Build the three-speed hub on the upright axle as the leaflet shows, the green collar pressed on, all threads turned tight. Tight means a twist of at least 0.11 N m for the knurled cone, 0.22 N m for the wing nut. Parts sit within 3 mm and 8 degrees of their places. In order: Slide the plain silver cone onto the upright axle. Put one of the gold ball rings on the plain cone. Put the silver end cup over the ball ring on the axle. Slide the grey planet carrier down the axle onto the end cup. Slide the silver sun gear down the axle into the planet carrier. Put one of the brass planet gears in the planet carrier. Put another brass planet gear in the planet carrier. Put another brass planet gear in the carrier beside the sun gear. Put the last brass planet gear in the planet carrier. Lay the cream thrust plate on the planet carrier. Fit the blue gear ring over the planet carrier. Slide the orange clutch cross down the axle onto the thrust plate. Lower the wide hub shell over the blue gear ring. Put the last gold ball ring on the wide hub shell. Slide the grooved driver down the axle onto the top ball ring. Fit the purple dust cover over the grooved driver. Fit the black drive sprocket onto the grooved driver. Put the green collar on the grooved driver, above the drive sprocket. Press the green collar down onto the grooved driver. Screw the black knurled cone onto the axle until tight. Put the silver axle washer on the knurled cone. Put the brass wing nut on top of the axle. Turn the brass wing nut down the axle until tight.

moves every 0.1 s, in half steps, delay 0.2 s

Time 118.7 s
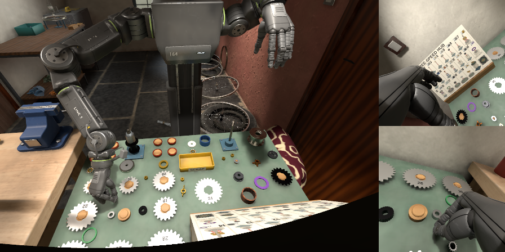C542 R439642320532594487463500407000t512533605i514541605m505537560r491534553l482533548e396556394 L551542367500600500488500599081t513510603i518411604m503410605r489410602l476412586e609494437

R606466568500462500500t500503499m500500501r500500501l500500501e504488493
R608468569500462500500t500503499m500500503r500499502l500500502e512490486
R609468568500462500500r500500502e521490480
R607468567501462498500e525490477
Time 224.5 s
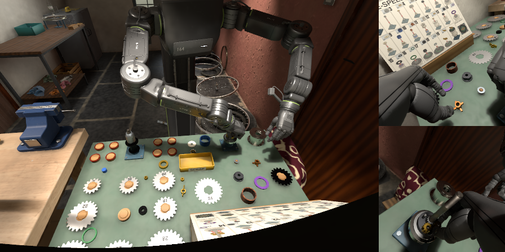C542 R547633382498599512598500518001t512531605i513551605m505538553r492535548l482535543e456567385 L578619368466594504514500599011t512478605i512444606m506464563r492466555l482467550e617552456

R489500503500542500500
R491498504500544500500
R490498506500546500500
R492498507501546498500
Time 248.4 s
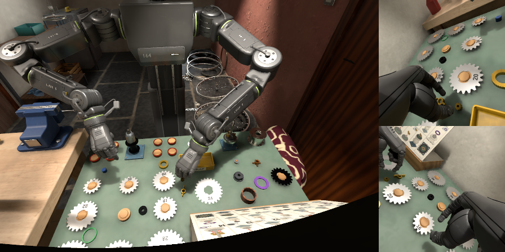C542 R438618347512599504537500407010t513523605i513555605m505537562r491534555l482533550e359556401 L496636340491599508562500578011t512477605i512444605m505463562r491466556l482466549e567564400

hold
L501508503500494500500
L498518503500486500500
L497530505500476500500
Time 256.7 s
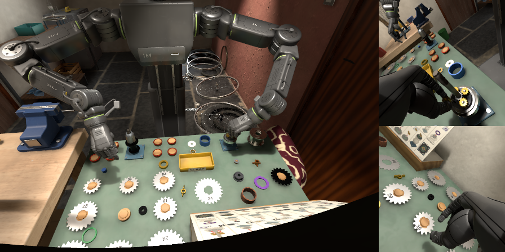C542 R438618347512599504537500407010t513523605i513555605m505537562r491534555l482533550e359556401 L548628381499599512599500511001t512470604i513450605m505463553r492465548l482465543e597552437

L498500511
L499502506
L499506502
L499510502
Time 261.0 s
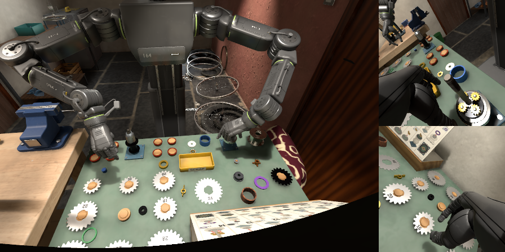C542 R438618347512599504537500407010t513523605i513555605m505537562r491534555l482533550e359556401 L543629378500599515600500504058t512510603i513414605m505463562r492466556l482467550e594555431

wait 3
L491490504502504501500t501491500i500505499e497494489
L479484504504508500500t501487496i500511492e495490481
L455488506507516500500t500484489i500512490
L431496507509520501500t500488489i500509490
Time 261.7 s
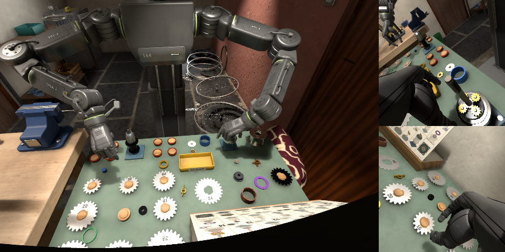C542 R438618347512599504537500407010t513523605i513555605m505537562r491534555l482533550e359556401 L542628379499599516600500503052t513506604i513418605m505463562r492466556l482467550e594554430

L407508509512526500500t500496499i500503500m500500499r500500499l500500499
L393520510513530498500t500500498i500500498m499500500r499500500l501500500
L385528512513534498500t500499497i500499499m499500500
L385534514514534496500t500496497i501503498m500500499r500500499l500500499e424536412
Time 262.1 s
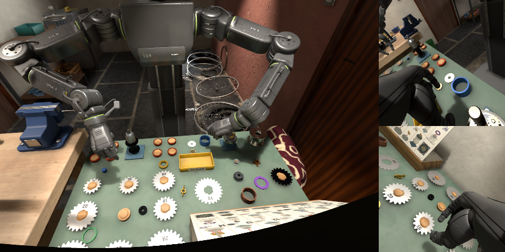C542 R438618347512599504537500407010t513523605i513555605m505537562r491534555l482533550e359556401 L530628380502598522599500490033t513492596i513429597m505463562r492466555l482467550e590555423

L393538517513532498500t500500499i500501498m501500500r501500500l500499500e420536419
L404542518511530497500t500500499i500500499l500499500
L427542518508524498500t500497499i500502500m500500499r500500499l500500499
L453538517506518497500t500500499i500499500m500500501r499500500l500501500
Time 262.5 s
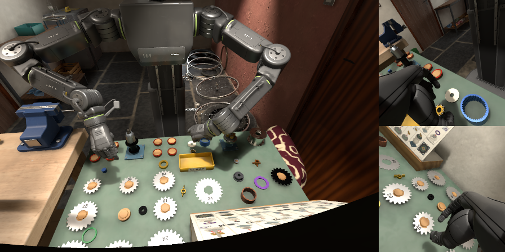C542 R438618347512599504537500407010t513523605i513555605m505537562r491534555l482533550e359556401 L511634382509595529595500470031t513491593i513430594m505463562r492466555l482467550e578562408

L477524512t500498500i500503499m500500499r499500499
Lt500497500i500504499m500500497r500500498l500500498
Li500504499m500500497l501500498
Lt500502499i500498498m500500502r500500501l500500501
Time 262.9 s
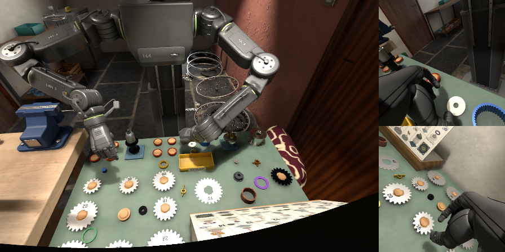C542 R438618347512599504537500407010t513523605i513555605m505537562r491534555l482533550e359556401 L503640385514594531592499460028t513489592i513433593m505463561r491467554l482467549e568567401

Lt500502499i500498499l500500501
Lt500503499i500497499l500500501
L501510505l500500501
L506528510
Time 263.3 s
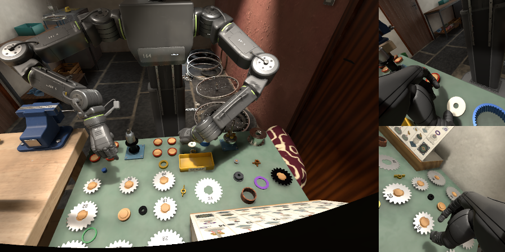C542 R438618347512599504537500407010t513523605i513555605m505537562r491534555l482533550e359556401 L503640385514594531592499460029t513489591i513432592m505463562r492467555l482467549e568567402

L509544517502502501500
L509548517
L509542517
L506534513
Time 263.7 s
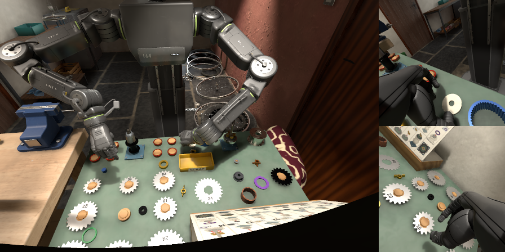C542 R438618347512599504537500407010t513523605i513555605m505537562r491534555l482533550e359556401 L504647387514594532592500460030t513490591i513431591m505463562r491467555l482467550e567571403

L505524512
L502514508
hold
hold
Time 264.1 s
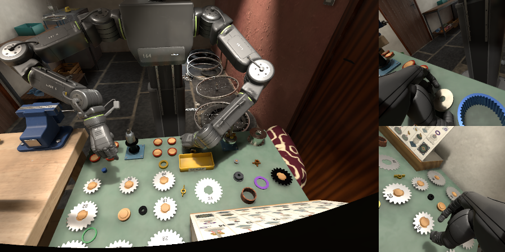C542 R438618347512599504537500407010t513523605i513555605m505537562r491534555l482533550e359556401 L504651388514594532592500460030t513490591i513431591m505463562r491467555l482467550e566573404

Lt500495500i500505500
hold
hold
Lt500495500i501505500
Li501505500
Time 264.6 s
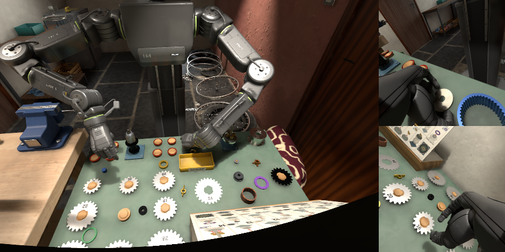C542 R438618347512599504537500407010t513523605i513555605m505537562r491534555l482533550e359556401 L504651388514594531591500460027t514489591i513434591m505463562r491467555l482467550e566573404

Li501505500
Lt499497500i500505500
Lt499500500i500501500
Lt499497500i500503499m500500497r500499498l501500498
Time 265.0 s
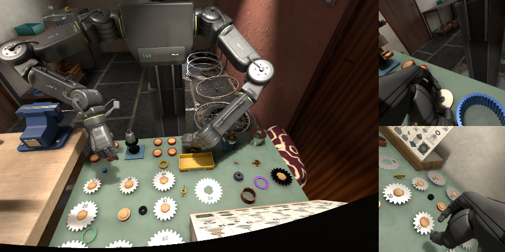C542 R438618347512599504537500407010t513523605i513555605m505537562r491534555l482533550e359556401 L504651388514594532591500460021t514485590i514439591m505463562r491467555l482467550e566573404

Lr500500497
Lt499496499i500504499
Lm500500497r500500498l501500498
hold
Li501505499m500500497r500500498l500500498
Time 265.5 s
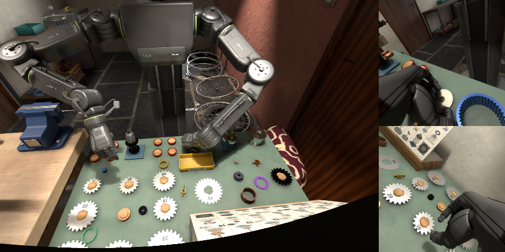C542 R438618347512599504537500407010t513523605i513555605m505537562r491534555l482533550e359556401 L504651388514594532591500460021t515484590i514439591m505463559r492467552l482467548e566573404

hold
Lm500500497r500500498l500500498
L499500502
L499494502e499490495
L501484503
L501472503500496500500t499498500m500499500r500499499l500499499
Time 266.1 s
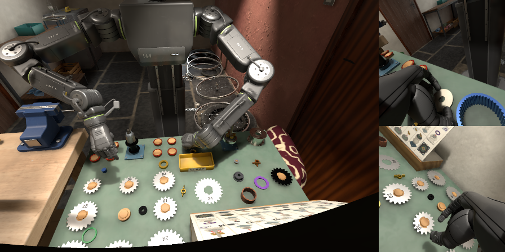C542 R438618347512599504537500407010t513523605i513555605m505537562r491534555l482533550e359556401 L504651388514594532592500460021t515484590i514439591m505463555r492467550l482467545e566573404

L503462502500490500500t499500500i500503499m500500501l500499500
L509450501500480500500m500500502r500499500
L516442500500470500500t500499499r500499501l500500501
L528438500499462502500t500498499i500504499
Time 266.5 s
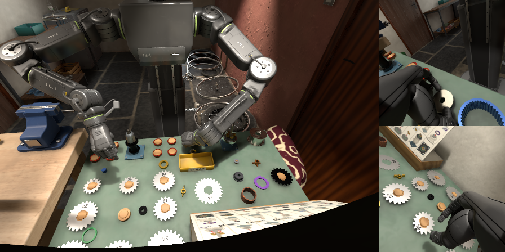C542 R437618347512599504537500407010t513523605i513555605m505537562r491534555l482533550e359556401 L504647388513594532593500463020t514484591i514440591m505463555r492466549l482466544e570569404

L536438502499456502500
L543438502500454500500
L546440501500454500500t500497499m500500501
L548442500502456501500i501505499e555456560
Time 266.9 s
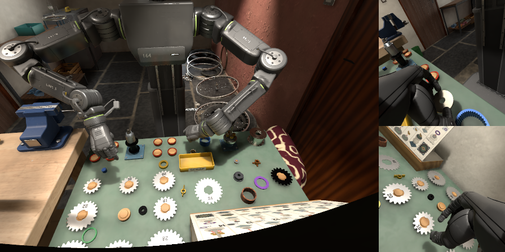C542 R438618347512599504537500407010t513523605i513555605m505537562r491534555l482533550e359556401 L509636388505594533599500485020t514484591i514440591m505463556r492465550l482466545e581563413

L550444501502456501500m500500499
L551444500502456501500t500496499i501506499r500500499l500499499
L553446501500456500500i501506498m500500498
L553448501500456500500
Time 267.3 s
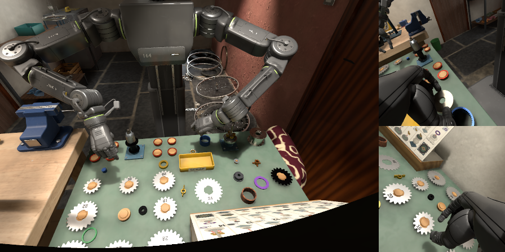C542 R438618347512599504537500407010t513523605i513555605m505537562r491534555l482533550e359556401 L517626388496594534599500513020t514484591i514440592m505463556r492465550l482466545e591555424

L555450502500456500500r500499499
L556452500500456500500
L557454501500456500500
L562458501500456500500t500497498i500505498
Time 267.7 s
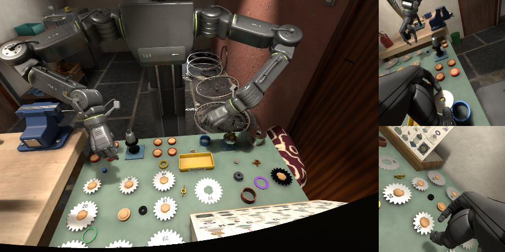C542 R438618347512599504537500407010t513523605i513555605m505537562r491534555l482533550e359556401 L526617387487594531592500539020t514484591i514440592m505463555r492464549l482466544e597549437

L564464500500456500500t500498499i500504499r500501500
L566476501500456500500m500500501r500501501l501500501
L566490501502458501500m500500502r500501502
L555504502500464500500
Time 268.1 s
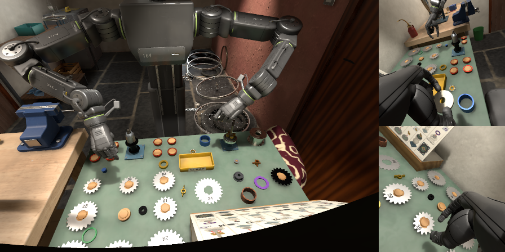C542 R438618347512599504537500407010t513523605i513555605m505537562r491534555l482533550e359556401 L536611387480594527581500559020t514484591i514440592m505463555r492464549l482466544e600546448

L540512502500472500500
L521512503501482498500
hold
hold
